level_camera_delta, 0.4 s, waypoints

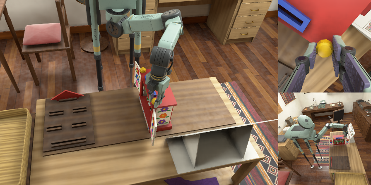R 105 790 684, 0 100 1, 76 0 -65, 26. Base. Camera 1782, 3 74 68, 100 -5 0

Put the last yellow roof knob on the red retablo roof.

R500509500500500500474 B500500500
